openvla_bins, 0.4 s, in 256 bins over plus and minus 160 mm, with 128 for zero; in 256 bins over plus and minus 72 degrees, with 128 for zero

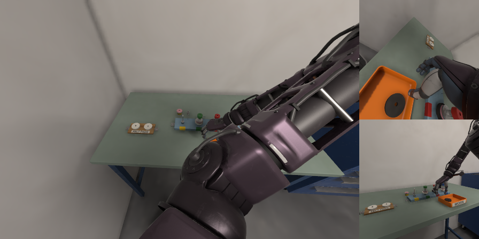R 147 83 556, 0 69 72, -96 -19 19, 47, tips 12 10 104, 19 69 105, 5 69 105, -8 34 53, -18 34 47. Base. Head -61 46. Camera 1369, 0 -69 -72

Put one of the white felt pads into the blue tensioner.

56 113 143 128 129 130 148 128 128 128 128 128 128 128 128 128 128 128 129 129 127 130 128 128 128 128 128
